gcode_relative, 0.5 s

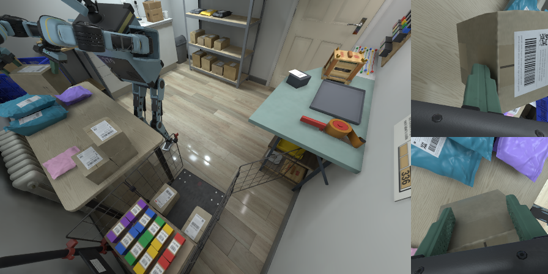R 475 -342 1094, -18 -11 -98, -93 -29 20, 66. L 401 -136 1106, 35 -36 -86, 2 -92 39, 0. Base. Camera 865 957 1490, -59 -23 -77, -35 94 -2

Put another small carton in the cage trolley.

T1 G91 G1 X-0.5 Y-0.4 Z0.9 A0.0 B0.0 C0.0 S65.7
T2 G91 G1 X-1.4 Y-0.6 Z0.7 A0.0 B0.0 C0.0 S0.3
